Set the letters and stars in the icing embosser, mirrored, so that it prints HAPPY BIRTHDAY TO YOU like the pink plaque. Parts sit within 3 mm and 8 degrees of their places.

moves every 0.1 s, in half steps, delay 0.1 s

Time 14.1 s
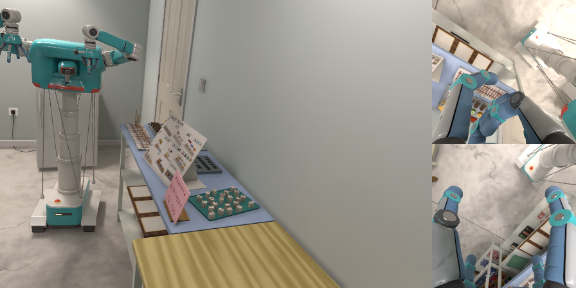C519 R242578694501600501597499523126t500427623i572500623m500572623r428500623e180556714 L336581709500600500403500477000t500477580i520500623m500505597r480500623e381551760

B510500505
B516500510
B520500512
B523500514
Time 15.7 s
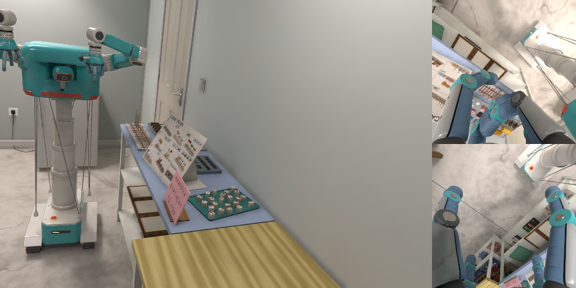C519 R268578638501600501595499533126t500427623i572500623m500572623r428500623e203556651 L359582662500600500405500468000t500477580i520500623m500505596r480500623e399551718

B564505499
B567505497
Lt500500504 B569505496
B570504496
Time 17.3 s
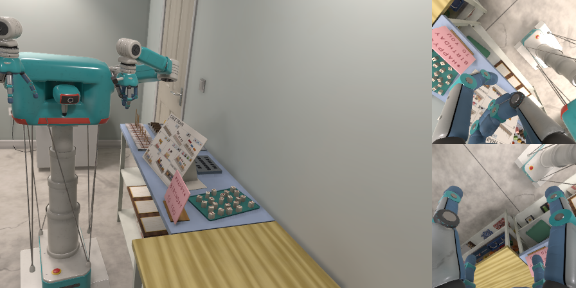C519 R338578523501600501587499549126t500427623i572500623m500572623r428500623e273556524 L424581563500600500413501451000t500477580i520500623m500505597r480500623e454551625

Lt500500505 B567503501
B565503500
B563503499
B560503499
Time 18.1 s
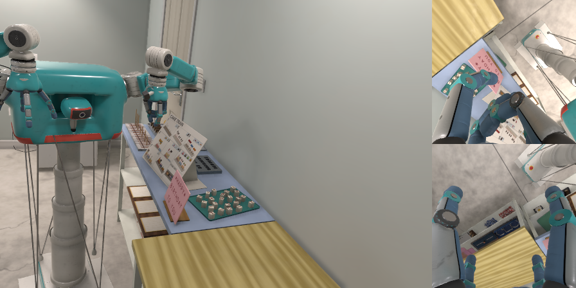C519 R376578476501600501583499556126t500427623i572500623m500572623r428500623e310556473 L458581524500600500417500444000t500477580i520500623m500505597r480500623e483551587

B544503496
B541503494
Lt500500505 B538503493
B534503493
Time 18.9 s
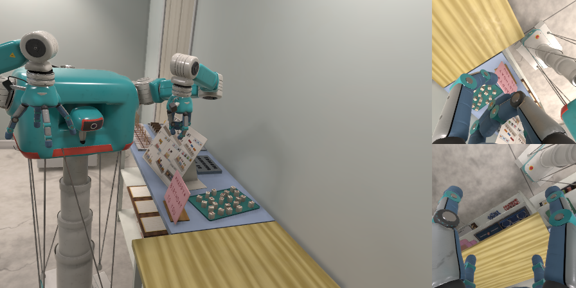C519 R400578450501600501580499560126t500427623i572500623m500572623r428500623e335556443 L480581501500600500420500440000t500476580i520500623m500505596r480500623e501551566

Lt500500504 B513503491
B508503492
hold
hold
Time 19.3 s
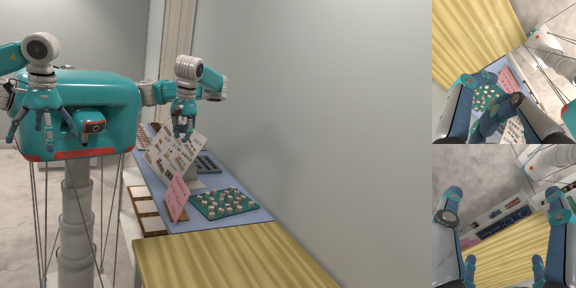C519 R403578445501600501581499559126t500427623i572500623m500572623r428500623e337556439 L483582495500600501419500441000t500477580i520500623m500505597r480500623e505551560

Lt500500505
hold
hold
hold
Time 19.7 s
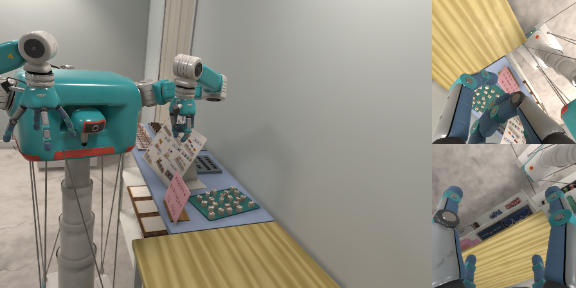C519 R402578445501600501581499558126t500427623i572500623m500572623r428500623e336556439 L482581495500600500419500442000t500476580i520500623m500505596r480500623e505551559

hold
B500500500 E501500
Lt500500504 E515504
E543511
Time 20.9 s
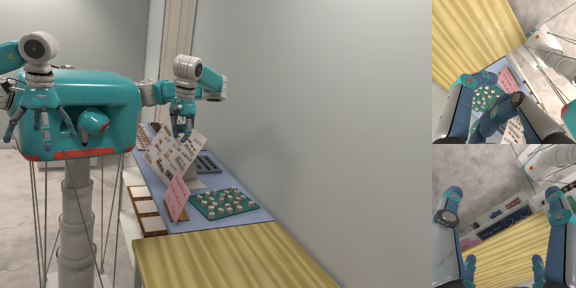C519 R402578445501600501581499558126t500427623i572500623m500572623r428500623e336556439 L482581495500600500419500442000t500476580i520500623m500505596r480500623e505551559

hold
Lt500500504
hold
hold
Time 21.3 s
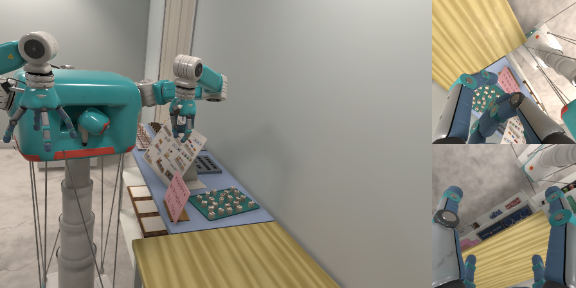C519 R402578445501600501581499558126t500427623i572500623m500572623r428500623e336556439 L482581495500600500419500442000t500476580i520500623m500505597r480500623e505551559

Lt500500505
L503498506
L513502515500502500500e508492521
L531510529500508500500e514478543
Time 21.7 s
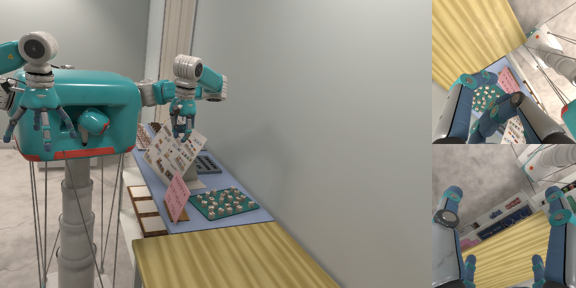C519 R402578445501600501581499558126t500427623i572500623m500572623r428500623e336556439 L483581495500600500419501442000t500476580i520500623m500505596r480500623e505551560

L559518554498514500500e527486573
L580526574500516500500e536508592
L587530580500518500500e533520595
L587532578500518500500t500500504e526520591
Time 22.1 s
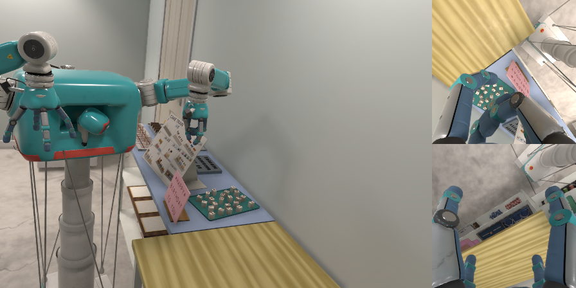C519 R402578445501600501581499558126t500427623i572500623m500572623r428500623e336556439 L495586506500600500414500449000t500476580i520500623m500505597r480500623e510549574

L587530578500518500500
L587530580500518500500
L589530580500518500500t500500505
L587530580500518498500
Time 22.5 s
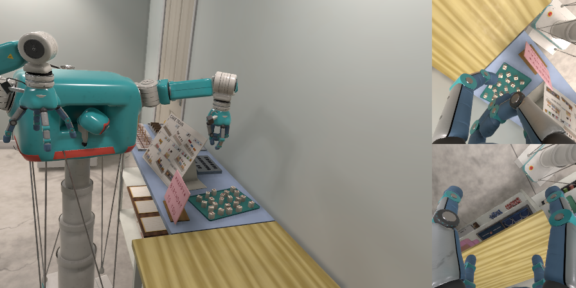C519 R402578445501600501581499558126t500427623i572500623m500572623r428500623e336556439 L514593523500600500408500461000t500476580i520500623m500505596r480500623e515554594

L585530578500518498500
L576526569500516500500
L552516547500512500500
L528508525
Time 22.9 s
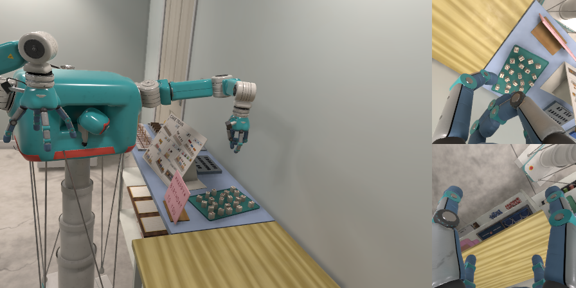C519 R402578445501600501581499558126t500427623i572500623m500572623r428500623e336556439 L533600540500600500403500474000t500476580i520500623m500505596r480500623e514556609

L509502511
Lt500500504
hold
hold
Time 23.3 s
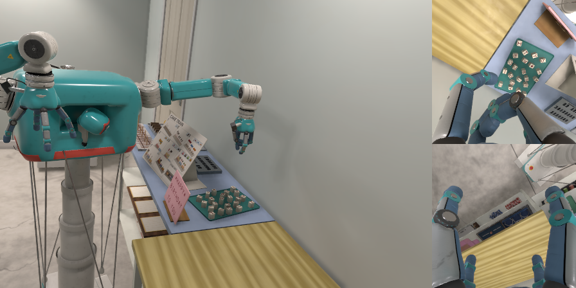C519 R402578445501600501581499558126t500427623i572500623m500572623r428500623e336556439 L536602543500600500403500476000t500476580i520500623m500505596r480500623e514557611

L499510510t500500505
L502526524
L506556549500498500500
L508582569500494500500
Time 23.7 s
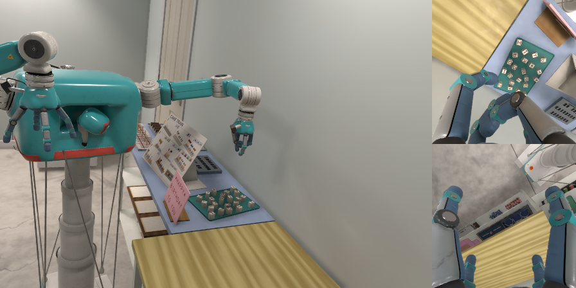C519 R402578445501600501581499558126t500427623i572500623m500572623r428500623e336556439 L537605545500600500403500476000t500476580i520500623m500505596r480500623e513557613

L511596579500494500500
L511598579500494500500
L509600579500494500500
L509600581500494500500t500500504
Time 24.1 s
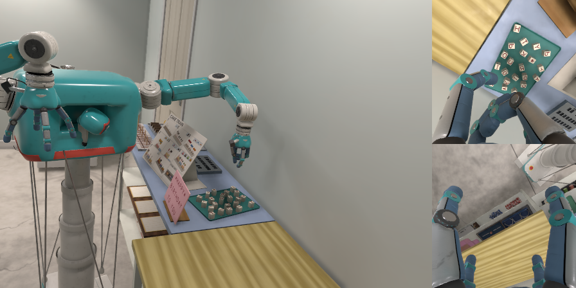C519 R402578445501600501581499558126t500427623i572500623m500572623r428500623e336556439 L539626561500600500404500472000t500476580i520500623m500505596r480500623e510559626

L511598581500494500500
L511598581500494498500
L511598579500494498500t500500505
L509592573500494500500
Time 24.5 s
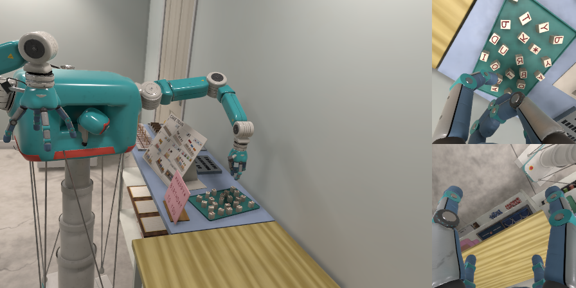C519 R402578445501600501581499558126t500427623i572500623m500572623r428500623e336556439 L541648579500600500405500467000t500476580i520500623m500505596r480500623e507561632

L505566555e504512496
L503538532500498500500e502506498
L501524512m500507489e505510494
L497524506500498500500
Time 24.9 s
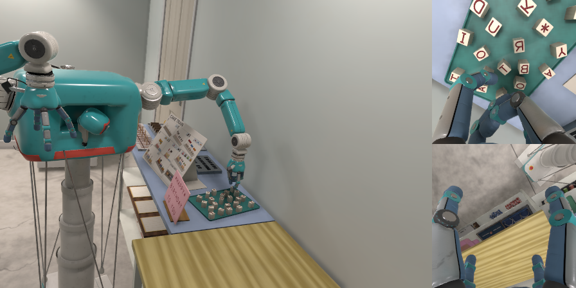C519 R402578445501600501581499558126t500427623i572500623m500572623r428500623e336556439 L543664590500600500407500464000t500476580i520500623m500505596r480500623e508563633

L500512500
Lt500500504
hold
hold
L500518498t500500505
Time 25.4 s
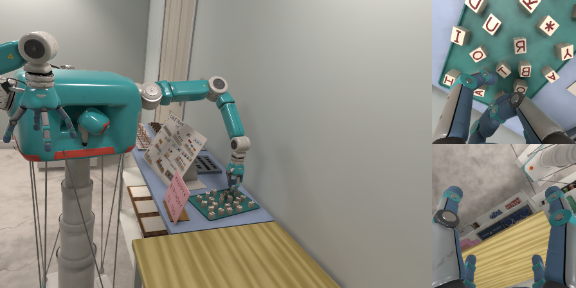C519 R402578445501600501581499558126t500427623i572500623m500572623r428500623e336556439 L543667591500600500407500464000t500476580i520500623m500505596r480500623e508565632

L498540498500502500500
L498546498
L500540500
L498530500
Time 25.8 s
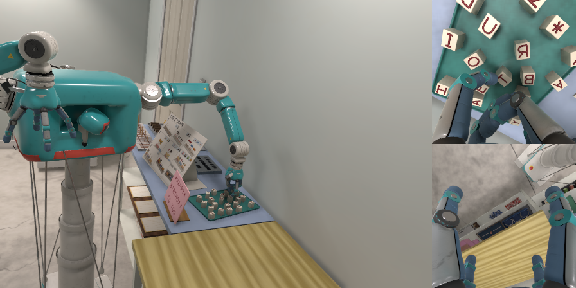C519 R402578445501600501581499558126t500427623i572500623m500572623r428500623e336556439 L543674590500600500407500464000t500476580i520500623m500505596r480500623e510570629

L498520502
L500510502
Lt500500504
hold
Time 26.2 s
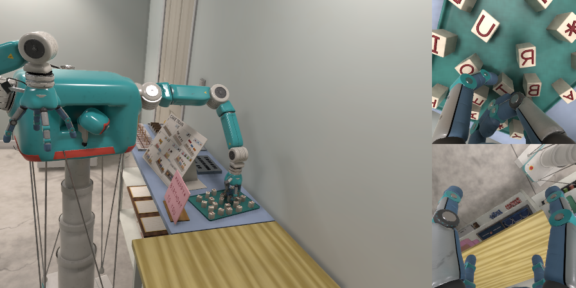C519 R402578445501600501581499558126t500427623i572500623m500572623r428500623e336556439 L543680590500600500407500464000t500476580i520500623m500505596r480500623e511573628

Lt500500505
Li493500500r507500500
hold
hold
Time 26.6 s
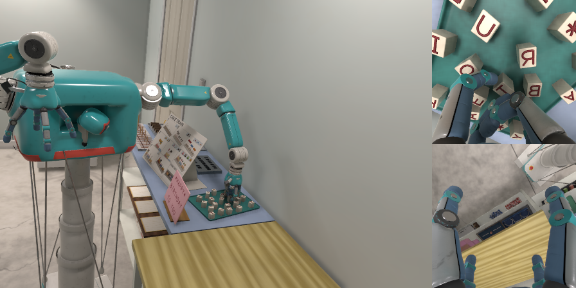C519 R402578445501600501581499558126t500427623i572500623m500572623r428500623e336556439 L543680590500600500407500464000t500476580i519500623m500505596r481500623e511573628

Li495500499r505500499
Li493500498r507500498
Li490500497r510500497
Li488500496r512500496
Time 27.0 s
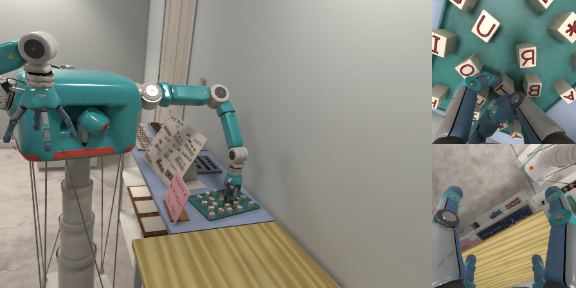C519 R402578445501600501581499558126t500427623i572500623m500572623r428500623e336556439 L543680590500600500407500464000t500476580i516500624m500505596r484500624e511573628

Lt500500504i487500495r513500495
Li485500493r515500493
hold
hold
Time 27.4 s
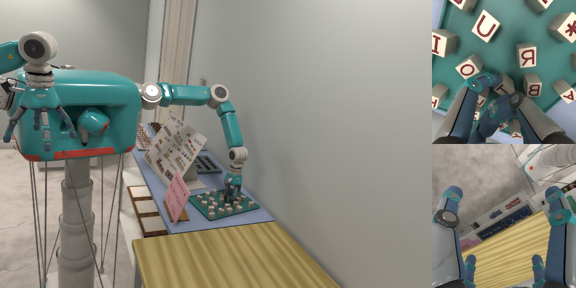C519 R402578445501600501581499558126t500427623i572500623m500572623r428500623e336556439 L543679590500600500407500464000t500476580i515500625m500505596r485500625e511573628

L498478502
L500458502
L500450502500498498500
L495452508500496500500
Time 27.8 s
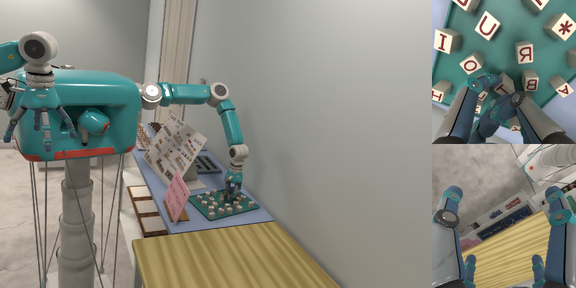C519 R402578445501600501581499558126t500427623i572500623m500572623r428500623e336556439 L543675590500600500407500464000t500476580i515500625m500505596r485500625e510570629

L485462529500482500500
L471474556500466500500
L454486588500448500500
L441494613498432500500
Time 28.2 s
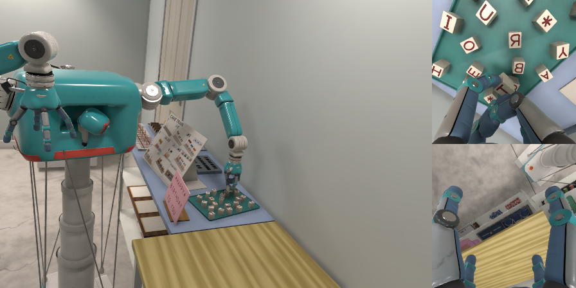C519 R402578445501600501581499558126t500427623i572500623m500572623r428500623e336556439 L540667597500600500412500452000t500476580i515500625m500505596r485500625e506563635

L436498625498426500500
L436498627500424502500
L436498627500424502500
L436498627500424500500
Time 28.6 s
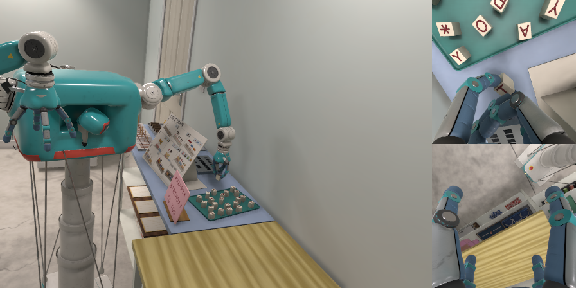C519 R402578445501600501581499558126t500427623i572500623m500572623r428500623e336556439 L526667623500600500450500413000t500476580i515500625m500505596r485500625e497551643

L436498627500424500500
L438500625502426500500e467488527
L443504617502430500500e467502535
L446508604500438500500e473510532
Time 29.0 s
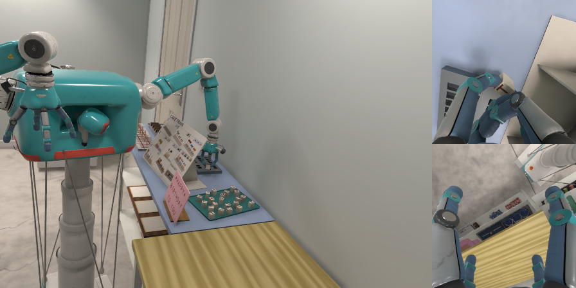C519 R402578445501600501581499558126t500427623i572500623m500572623r428500623e336556439 L512667650500600500507500400000t500476580i515500625m500505596r485500625e490545648

L461512573500458500500e488516519
L478516538500478500500e501518508
L491514515e512516497
L497512506502498502500e519512490
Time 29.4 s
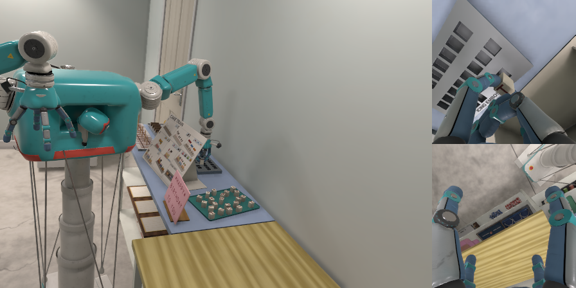C519 R401578445501600501581499558126t500427623i572500623m500572623r428500623e336556439 L504670666501600499539499408000t500476580i515500625m500505596r485500625e486548653

Le515508491
hold
hold
hold
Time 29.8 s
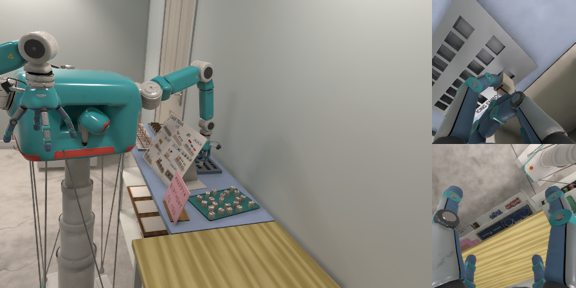C519 R402578445501600501581499558126t500427623i572500623m500572623r428500623e336556439 L504672667500600500540500408000t500476580i515500625m500505596r485500625e489550652

hold
hold
hold
L500498498
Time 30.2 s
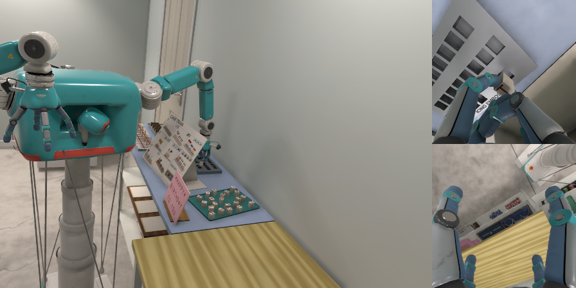C519 R402578445501600501581499558126t500427623i572500623m500572623r428500623e336556439 L504672667500600500540500408000t500476580i515500625m500505596r485500625e489550652

hold
hold
hold
L496508498498498500500
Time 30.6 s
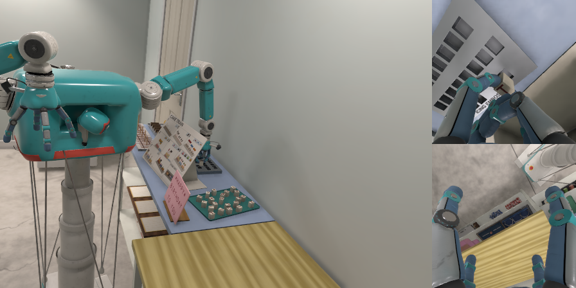C519 R402578445501600501581499558126t500427623i572500623m500572623r428500623e336556439 L504672666500600500540500408000t500476580i515500625m500505596r485500625e489550651

L494518497496496500500
L496514502
L500504502500498500500
hold
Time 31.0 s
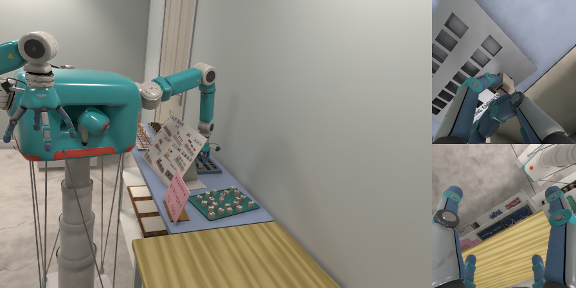C519 R402578445501600501581499558126t500427623i572500623m500572623r428500623e336556439 L503675666500600498541499409000t500476580i515500625m500505596r485500625e493552649

hold
L500498502
L500500502500502502500
L500506500
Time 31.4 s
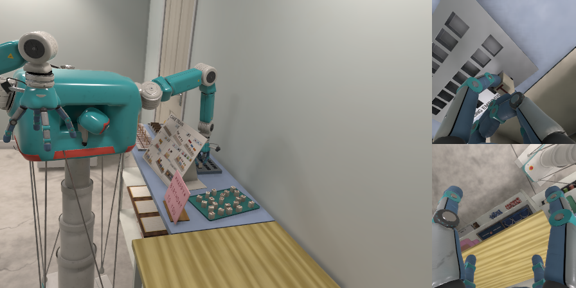C519 R402578445501600501581499558126t500427623i572500623m500572623r428500623e336556439 L503675666500600499542499409000t500476580i515500625m500505596r485500625e493553649

L500510500
L500514500
L498516502
L498514500
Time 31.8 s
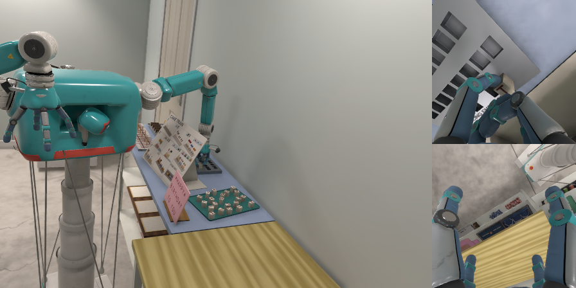C519 R402578445501600501581499558126t500427623i572500623m500572623r428500623e336556439 L504678666499600499541499409000t500476580i515500625m500505596r485500625e496555646

L498508500t500500505i498500498r502500498
L500500500i496500497r503500497
L500496500i495500496r505500496
Li492500495r507500496
